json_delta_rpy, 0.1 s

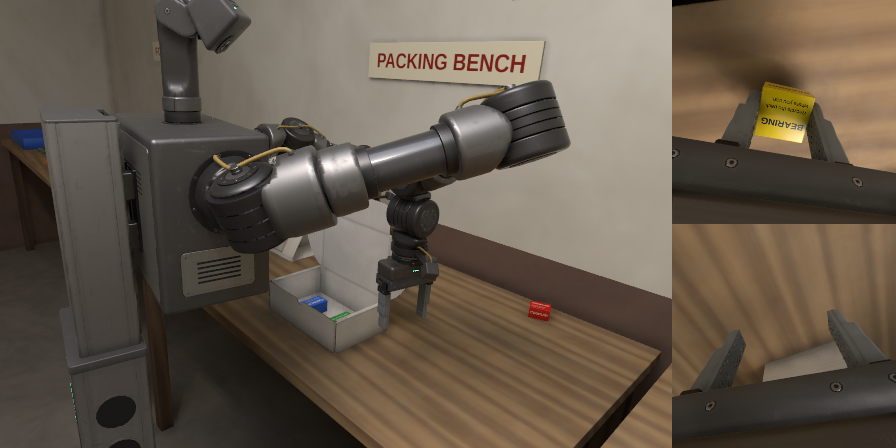R 395 -224 122, 0 0 -100, -100 2 0, 84. L 734 318 39, 21 -4 -98, -19 -98 0, 45. Base. Camera -173 -848 583, 51 80 -32, 85 -53 4

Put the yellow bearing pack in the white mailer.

{"left": {"position": {"x": -13.4, "y": -4.8, "z": 17.6}, "rotation": {"roll": 0.0, "pitch": 0.2, "yaw": 2.4}, "grip": 0.36}}
